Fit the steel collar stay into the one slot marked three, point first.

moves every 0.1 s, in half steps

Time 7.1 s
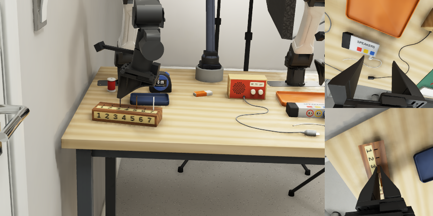C519 R474625611482598498518506598008 L628617630499600500600501509075

R503516500498498501500
R503524500501498502500
R498524501501498502500
R498522501
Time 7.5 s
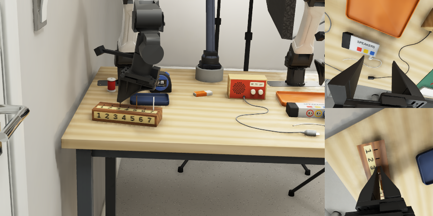C519 R474628610482598497518507598008 L628617630499600500600501509075

R500522503
hold
hold
R500522503501498502514
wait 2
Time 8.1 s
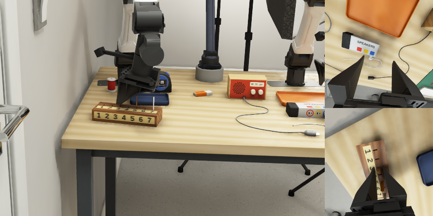C519 R474630611482598497518506598022 L628617630499600500600501509075

hold
R499494496
R501466492497498500500
R505442489
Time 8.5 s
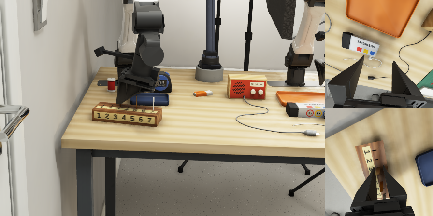C519 R474628611482598498518505598022 L628617630499600500600501509075

R506428491494500499500
R505424496
R506424498494502499500
R510434500494500499540
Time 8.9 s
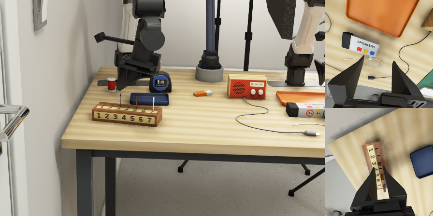C519 R474617611482598498518506598022 L628617630499600500600501509075

R513448501495500496540
R511466502496500495540
R508476501496502495528
R506482501
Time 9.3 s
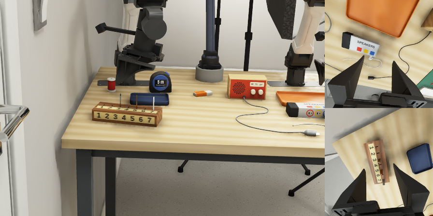C519 R476612611483598497518506598075 L628617630499600500600501509075

hold
hold
hold
hold
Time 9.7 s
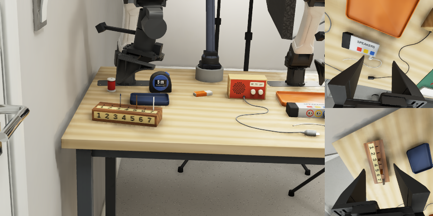C519 R475612611483598497518506598075 L628617630499600500600501509075

hold
hold
hold
hold
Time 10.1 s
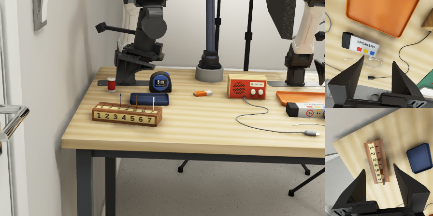C519 R475612611483598497518506598075 L628617630499600500600501509075

done
